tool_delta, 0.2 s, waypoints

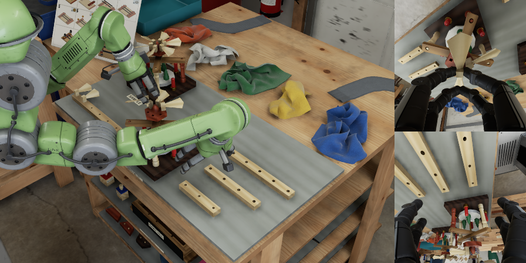R -3 862 927, -23 87 44, -88 0 -47, 124, tips 19 -70 147, 18 70 147, -18 70 146, -18 -70 146. L -155 785 1109, 36 93 7, -19 0 98, 5, tips 18 10 146, 18 -12 146, -18 -4 146, -18 5 145. Base. Camera 1885, -2 64 77, 100 2 0

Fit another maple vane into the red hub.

R499500500500500500501t500500500i500500500m500500500r500500500 L505499510500500497495t500475485i500536477m500534475r500468476 B500500500
